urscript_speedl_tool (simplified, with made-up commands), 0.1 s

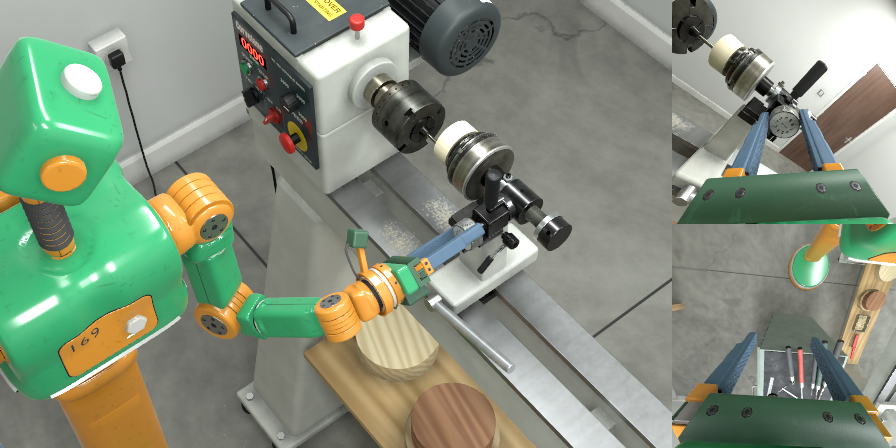R -443 1115 486, 0 100 0, 80 0 60, 80. L 131 1295 942, 80 -1 60, 41 -73 -55, 44. Camera 2422, -3 80 60, 100 4 0

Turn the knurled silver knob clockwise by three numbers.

right: speedl(in_tool([0.000, 0.000, 0.000, 0.00, 0.00, 0.00]), a=5)
right: rq_move(0)
left: speedl(in_tool([-0.002, 0.008, 0.001, -0.01, 0.01, 1.95]), a=5)
left: rq_move(148)
